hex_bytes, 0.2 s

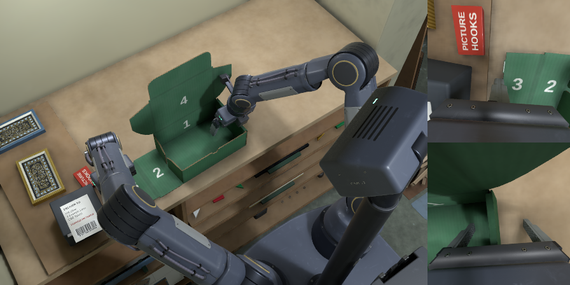R 40 1223 880, -18 96 22, 82 2 57, 108. L -274 1216 639, 0 100 -1, 81 1 59, 0. Base. Camera 1239, -1 83 55, 100 1 0

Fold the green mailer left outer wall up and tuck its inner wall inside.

800800800800800800003803869720800800800FEE800800800
